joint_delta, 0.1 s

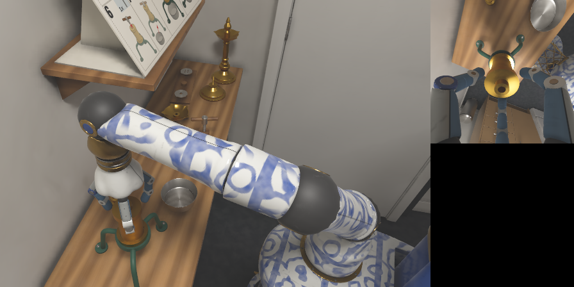R joints -67 43 -76 73 42 94 168, 507 220 203, 0 -1 -100, -98 -19 1, 70, tips 0 -43 146, 37 22 147, -37 21 146. Torso joints 408. Base. Camera 209 516 773, 26 -68 -69, -92 -40 5

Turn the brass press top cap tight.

R511473545501464483319501t500500500i500500500m500500500 B500500500
